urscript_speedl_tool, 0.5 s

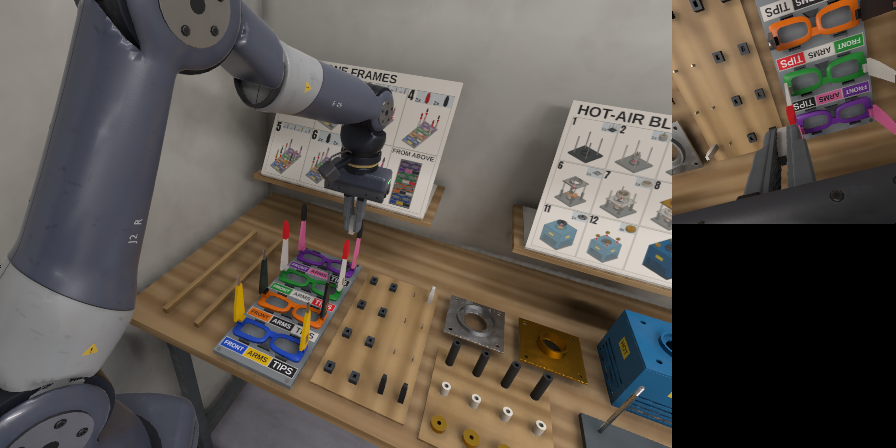R 61 370 564, 0 100 0, -92 0 40, 9. Camera 568, 4 55 83, 100 -8 0

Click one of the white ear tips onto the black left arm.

speedl(in_tool([0.110, 0.207, -0.031, 0.01, 0.00, 0.00]), a=5)
rq_move(254)
